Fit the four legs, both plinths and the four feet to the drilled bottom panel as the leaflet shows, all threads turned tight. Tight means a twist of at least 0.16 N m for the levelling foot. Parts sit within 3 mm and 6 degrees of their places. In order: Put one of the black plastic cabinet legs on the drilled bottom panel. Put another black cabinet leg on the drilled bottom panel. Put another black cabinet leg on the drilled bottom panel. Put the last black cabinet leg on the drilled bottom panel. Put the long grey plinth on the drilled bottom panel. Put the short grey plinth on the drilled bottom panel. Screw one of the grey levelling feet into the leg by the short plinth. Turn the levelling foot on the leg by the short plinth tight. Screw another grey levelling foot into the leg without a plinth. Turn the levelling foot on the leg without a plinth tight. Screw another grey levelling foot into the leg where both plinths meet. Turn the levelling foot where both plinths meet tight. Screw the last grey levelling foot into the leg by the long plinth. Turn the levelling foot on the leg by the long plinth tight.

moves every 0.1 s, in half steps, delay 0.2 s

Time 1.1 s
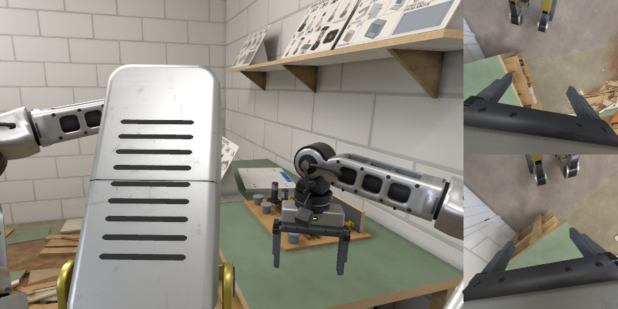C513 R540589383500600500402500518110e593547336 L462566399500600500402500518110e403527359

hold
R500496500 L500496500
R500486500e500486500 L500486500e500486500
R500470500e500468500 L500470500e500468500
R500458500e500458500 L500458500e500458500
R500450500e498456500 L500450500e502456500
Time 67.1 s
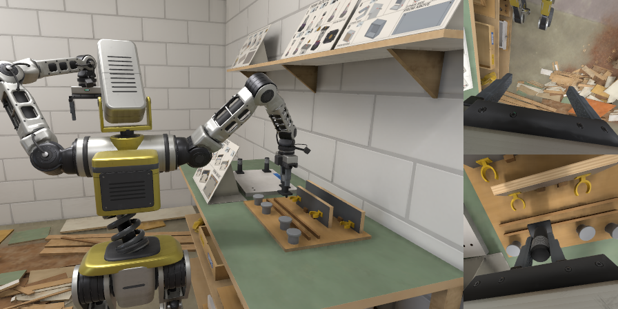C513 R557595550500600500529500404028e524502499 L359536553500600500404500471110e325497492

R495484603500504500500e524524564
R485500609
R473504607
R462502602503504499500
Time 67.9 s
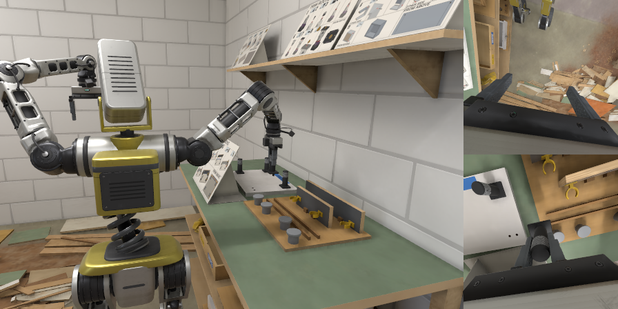C513 R547589590500600499524499403028e526510524 L359536554500600500404500471110e325497492

R441504589503502499500
R448530577
R459558560502502501500
R478576534
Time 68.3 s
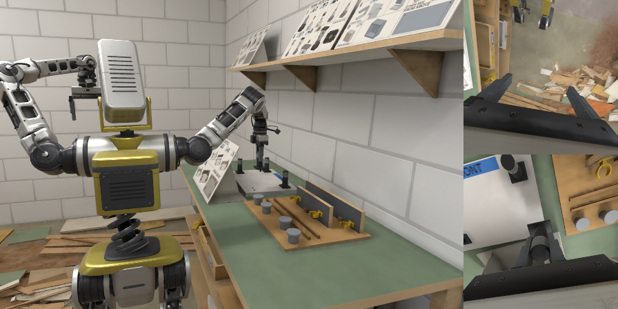C513 R534591610500600499522499402028e520514541 L359536554500600500404500471110e325497492

R494580512
R500564500
R501542498
R500520500
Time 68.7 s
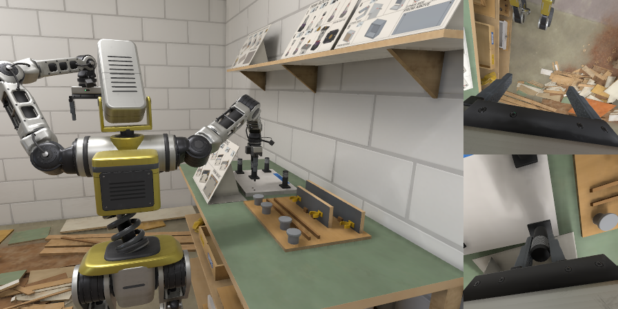C513 R530607616500600499521499402028e517522552 L359536554500600500404500471110e325497492

hold
hold
hold
hold
hold
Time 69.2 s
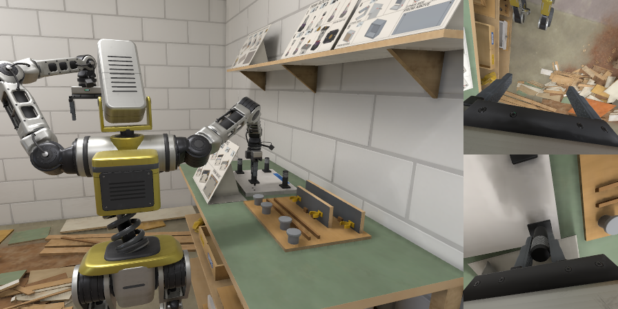C513 R530611616500600500522500402028e517524553 L359536554500600500404500471110e325497492

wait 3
R498516499
R496532498503500499500
R499532497
R501524498
R498524499
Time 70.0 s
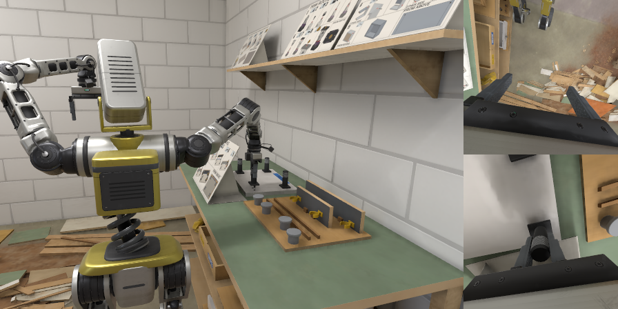C513 R530614616500600500522500402028e517525553 L359536554500600500404500471110e325497492

R500524500
R500514500
R500506500
hold
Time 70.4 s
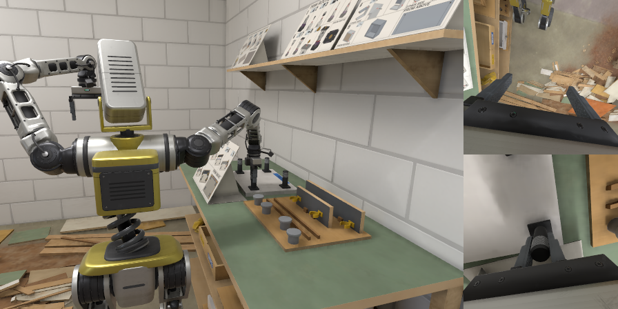C513 R530620616500600501522501402028e518528555 L359536554500600500404500471110e325497492

hold
R500506500500500500512
hold
hold
hold
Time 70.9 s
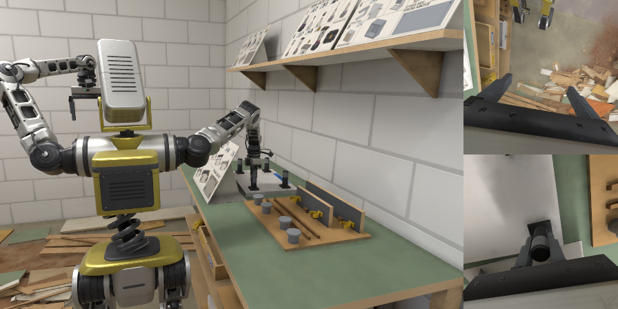C513 R529620616500600500522500402039e517528555 L359536553500600500404500471110e325497492

R500482500
R500454500
R500424500
R500400500
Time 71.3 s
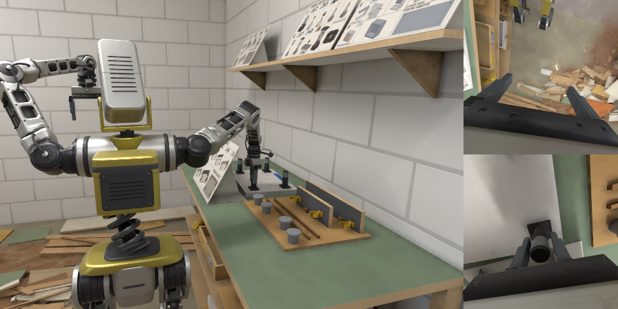C513 R530618616500600500522500402040e517526554 L359536554500600500404500471110e325497492

R501390498
R501386498
R519400485497488501500
R548424464497470501500
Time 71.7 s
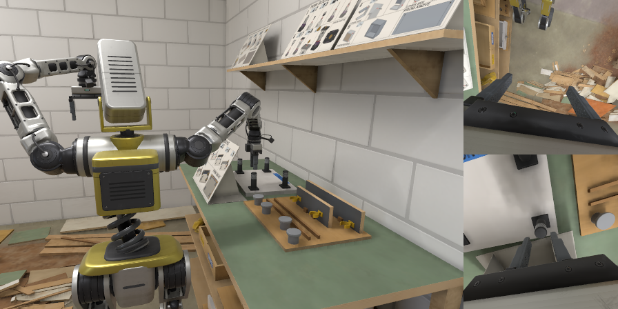C513 R530596616500600501522501402040e516516548 L359536554500600500404500471110e325497492

R573456445497456501540
R584482435500446500540
R589498431500442500540
R590502429498442499540
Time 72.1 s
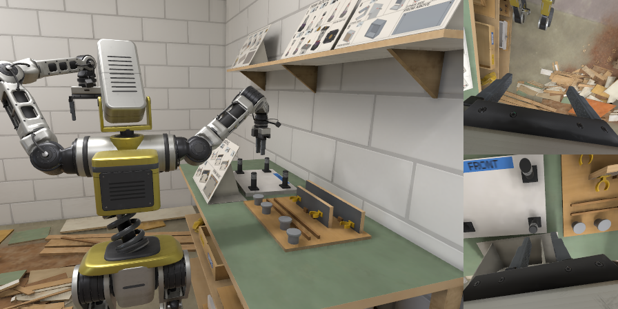C513 R541581607500600500546500411040e524515536 L359536554500600500404500471110e325497492

R590502429498444499540
R590500429498444499540
R592500428498442499535
R592500428500442500500
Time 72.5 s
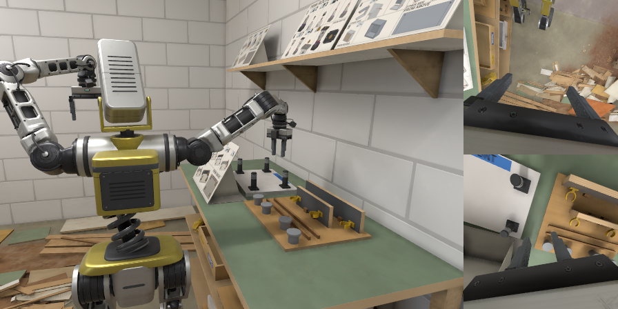C513 R561581591499600500579501439070e534520524 L359536554500600500404500471110e325497492

R592502430501442498500
R592500430499442497500
R592498428498444499500
R592500428498444499500
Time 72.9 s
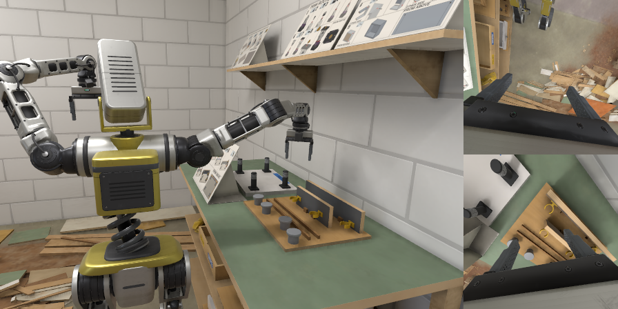C513 R579581578499600501596501474090e538525518 L359536554500600500404500471110e325497492

R583510434498448499500
R566526448498456499500
R544538466499472497500
R521540486499488497500
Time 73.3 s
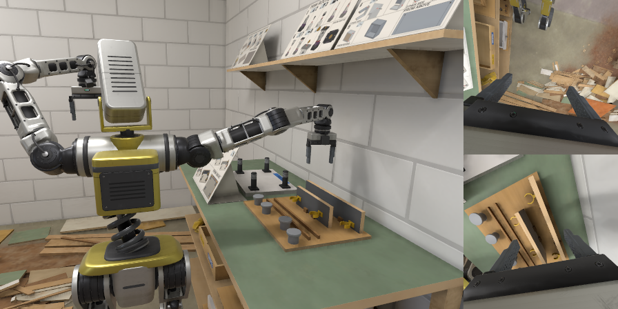C513 R600582561499600500598501519090e542536521 L359536553500600500404500471110e325497492

R506526496
R502512501
hold
R500500500
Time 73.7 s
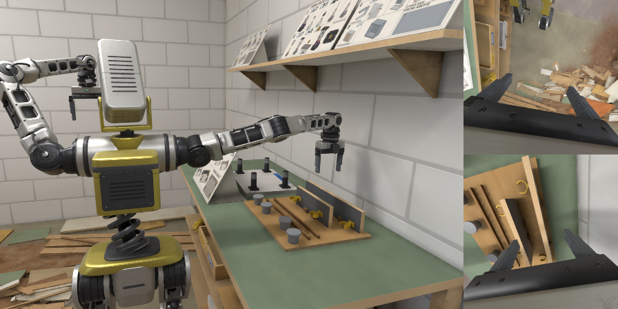C513 R604589558500600500596500528090e542539520 L359536554500600500404500471110e325497492

hold
hold
hold
hold
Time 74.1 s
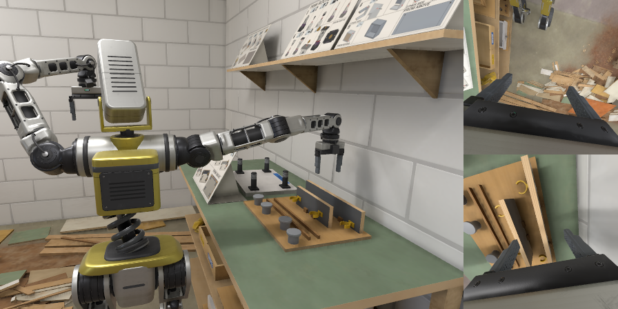C513 R604590558500600500596500528090e543539520 L359536554500600500404500471110e325497492

R505526485502500501460
R510558471502500501460
R512582463502500501460
R513594462500500500489
R508594475
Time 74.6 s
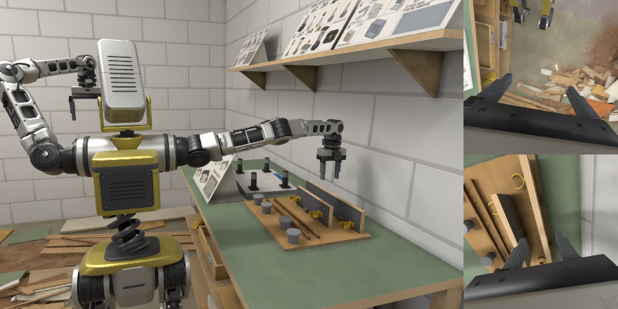C513 R605598554500600500596500528048e544541517 L359536553500600500404500471110e325497492

R503586490
R499566497
R500544500498500499460
R500522500500500500460
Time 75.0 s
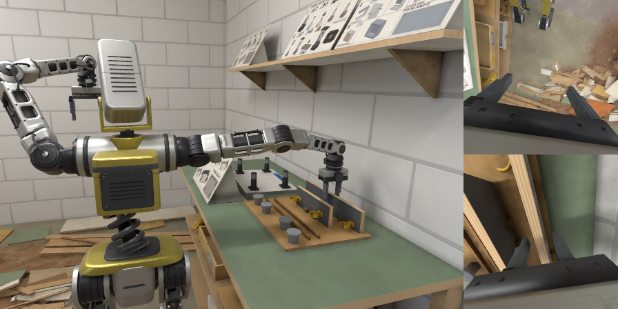C513 R607618549499600501596500528046e545547515 L359536554500600500404500471110e325497492

R500506500500500500484
hold
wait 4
R500480500
R500448500
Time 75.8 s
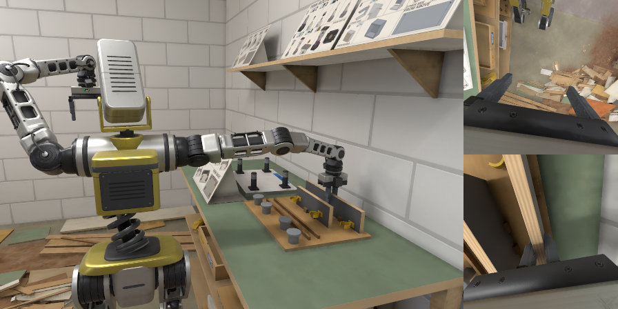C513 R607621549500600500596500528016e545549516 L359536553500600500404500471110e325497492

R502414496
R499396497
R500390500
R501396498500502500500
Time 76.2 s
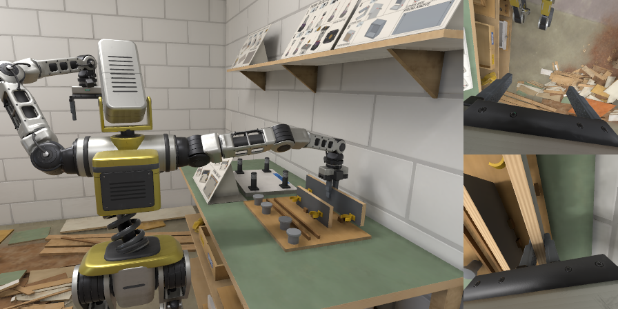C513 R607611549500600500596500528016e545545514 L359536554500600500404500471110e325497492

R501424494500510500500
R503454490500514500500
R502478492500510500500
hold
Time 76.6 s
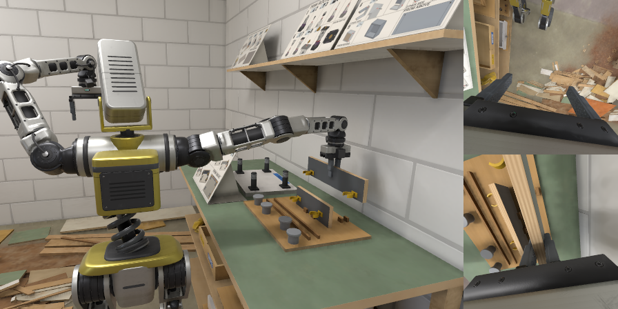C513 R607590549500600500597500525016e543538514 L359536554500600500404500471110e325497492

hold
hold
B502500500
B508500500
B516500500
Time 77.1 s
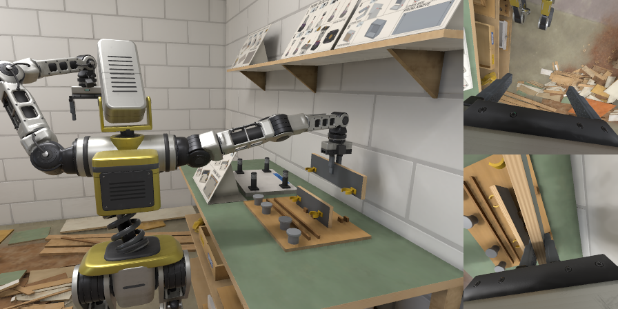C513 R607588548500600500598500521016e543537515 L359536554500600500404500471110e325497492

B525500500
B533500500
B541500500
B547500499
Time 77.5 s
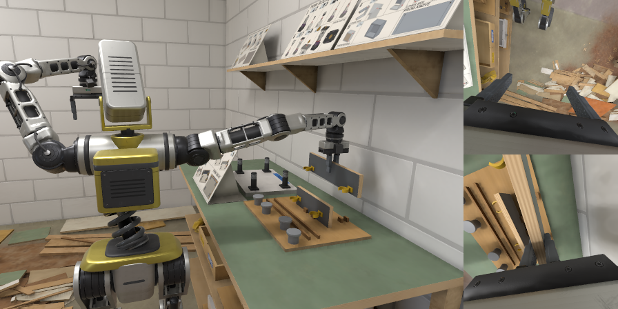C513 R605588556500600500598500521016e540537524 L357536561500600500404500471110e322497502

B553500499
B558500500
B562500500
B565500500
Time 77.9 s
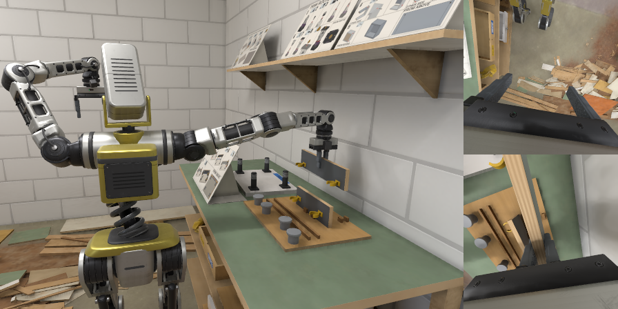C513 R600588573500600500598500521016e536537540 L352536579500600500404500472110e318497518

B568500500
B569500499
B568500499
B567500500
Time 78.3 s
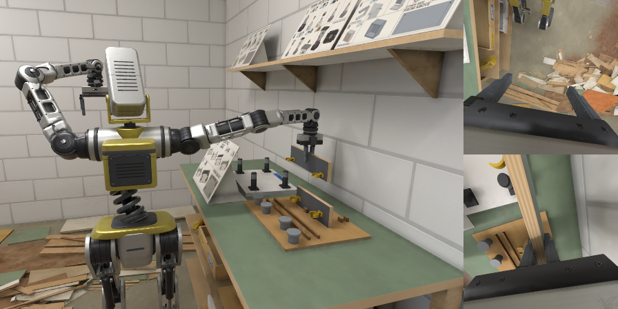C513 R590588605500600500598500521016e525537575 L342536611500600500404500472110e307497553

B565500500
B562500500
B558500499
B553500499
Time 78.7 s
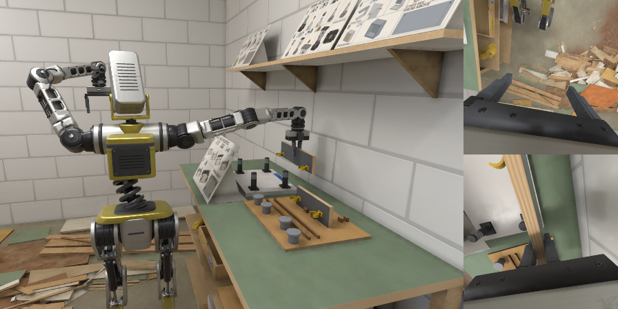C513 R583588629500600500598500520016e519537596 L335536636500600500404500472110e301497574

B547500500
B541500500
B533500500
B525500500
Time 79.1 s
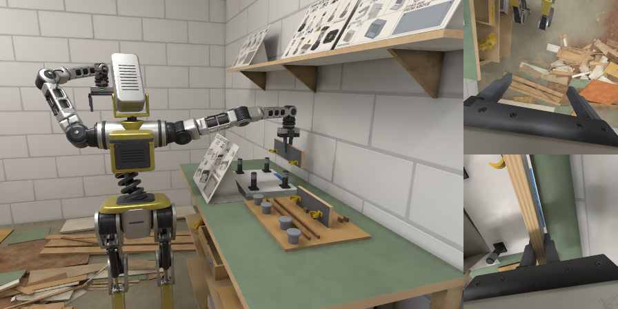C513 R576588652500600500598500520016e512537619 L329536659500600500404500472110e294497597

B517500500
B508500500
hold
hold
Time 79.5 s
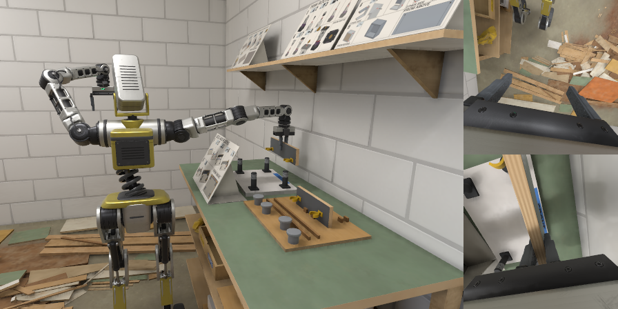C513 R573588664500600500598500520016e509537631 L325536671500600500404500472110e291497609

hold
hold
hold
hold
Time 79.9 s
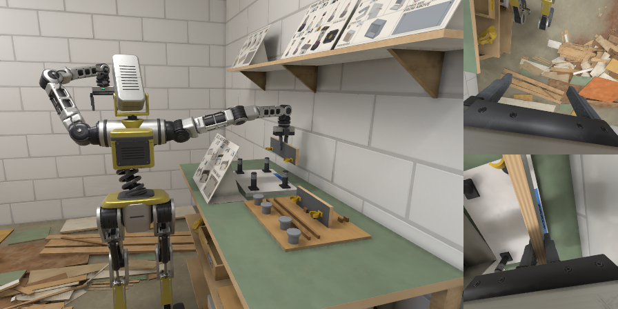C513 R573588664500600500598500520016e509537631 L325536671500600500404500472110e291497609

R496510498
R496522498
R498526499
R498524499
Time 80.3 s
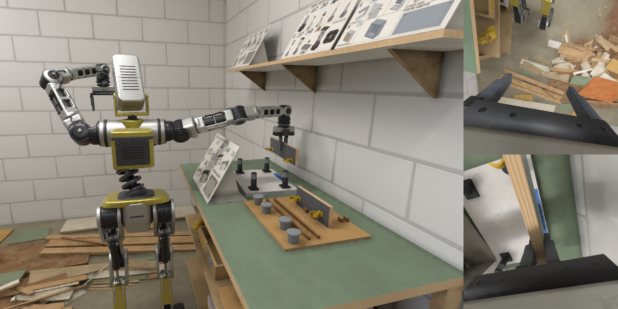C513 R573589664500600500598500520016e509537630 L325536671500600500404500472110e291497609

R497514501
hold
hold
hold
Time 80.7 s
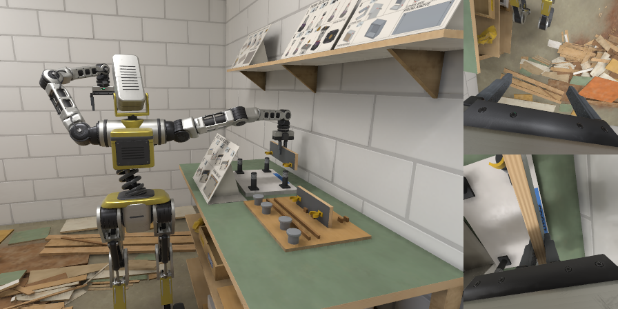C513 R573594664500600500598500520016e510538628 L325536671500600500404500472110e291497609

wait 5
R500514500502498501500
R499528502
R499530502502498501500
R499522502
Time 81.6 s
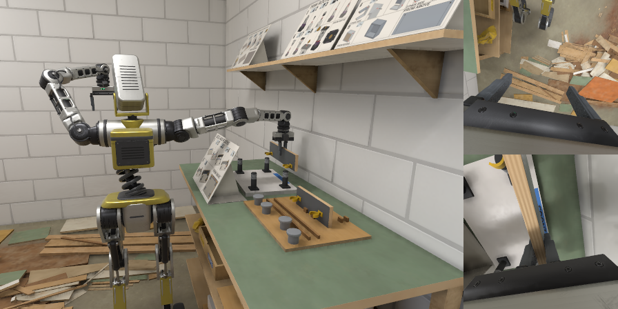C513 R573596664500600501598500521016e510538628 L325536671500600500404500472110e291497609

R500516500
R500514500
R500508500
hold
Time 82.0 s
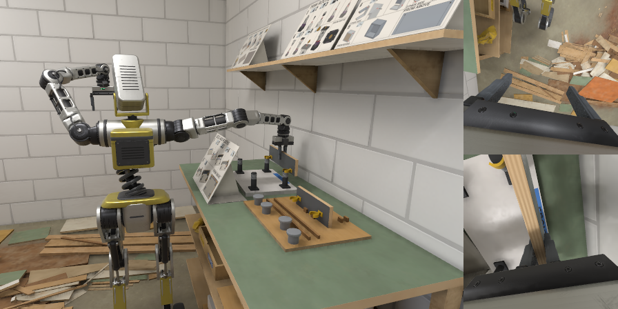C513 R573602664499600501598500522016e510540628 L325536671500600500404500472110e291497609

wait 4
R499496497
hold
hold
hold
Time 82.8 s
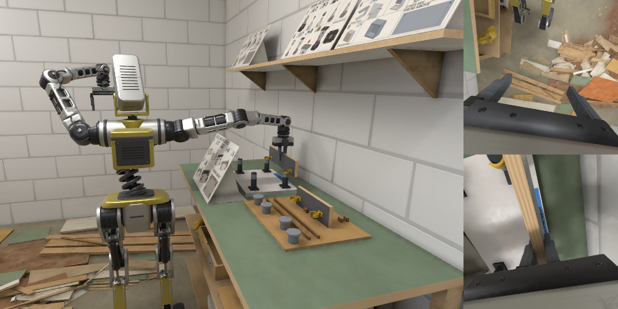C513 R573603664499600501598500522016e510541628 L325536671500600500404500472110e291497609

R500516500
R500534500
R499544502498500499500
R500544500
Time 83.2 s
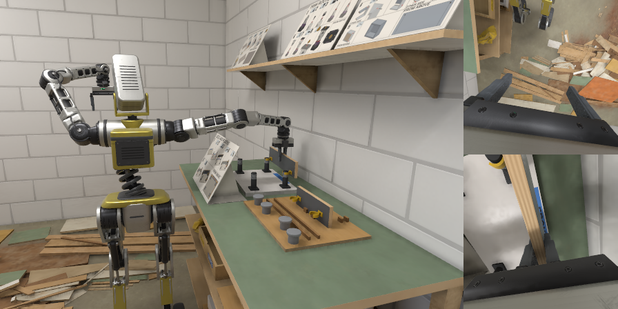C513 R573605664499600501598500521016e510541628 L325536671500600500404500472110e291497609

R500542500
R500538500
R500532500
R499522497
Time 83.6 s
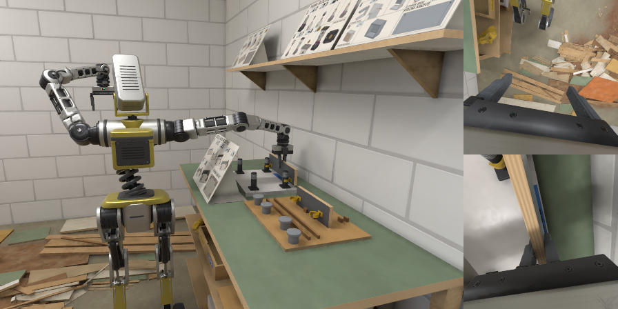C513 R573615664500600500598500521016e511545629 L325536671500600500404500472110e291497609

R501510498
R500502500
hold
hold
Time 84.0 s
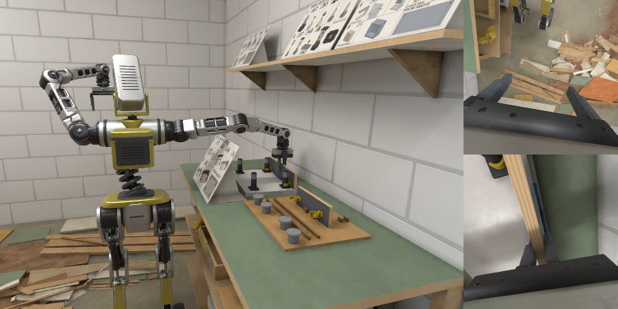C513 R573619664500600501598500521016e511547630 L325536671500600500404500472110e291497609

R500504500500500500514
hold
hold
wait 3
R500482500
